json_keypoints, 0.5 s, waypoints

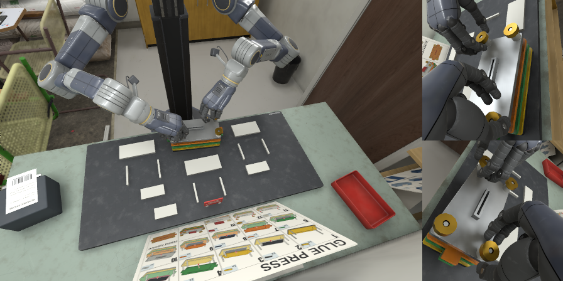R 493 -87 105, 0 0 -100, 11 99 0, 31, tips 15 24 125, 24 70 126, 6 70 126, -10 41 66, -22 39 59. L 433 64 109, 0 -1 -100, -50 87 -1, 27, tips 21 -28 124, 24 -70 125, 7 -70 125, -10 -40 66, -21 -39 60. Base. Camera 870 -79 654, -51 18 -84, 25 97 5
{"right": {"points": [492.9, -87.1, 225.0, 489.9, -112.6, 105.0, 495.5, -61.6, 105.0], "thumb": [15.4, 23.9, 124.9], "index": [24.0, 70.1, 125.6], "middle": [6.0, 70.3, 125.7], "ring": [-9.7, 40.6, 65.6], "little": [-21.6, 39.4, 59.0]}, "left": {"points": [433.2, 64.7, 228.7, 421.8, 84.4, 108.6, 445.1, 43.7, 108.8], "thumb": [20.7, -28.2, 123.6], "index": [23.6, -69.9, 125.1], "middle": [6.7, -70.2, 125.1], "ring": [-9.8, -40.0, 66.0], "little": [-21.4, -39.0, 59.9]}, "base": [0.0, 0.0, 0.000]}

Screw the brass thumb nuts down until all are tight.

{"right": {"points": [492.8, -86.6, 224.1, 489.7, -112.1, 104.1, 495.3, -61.3, 104.1], "thumb": [16.0, 23.5, 125.0], "index": [23.9, 70.1, 125.6], "ring": [-9.7, 40.6, 65.8], "little": [-20.7, 39.5, 58.8]}, "left": {"points": [439.0, 77.8, 225.6, 417.7, 92.6, 105.6, 460.7, 62.8, 105.6], "thumb": [14.6, -23.2, 124.3], "index": [23.6, -69.9, 125.2], "middle": [6.7, -70.3, 125.2], "ring": [-10.2, -40.0, 65.9], "little": [-21.2, -39.0, 60.2]}, "base": [0.0, 0.1, 0.000]}
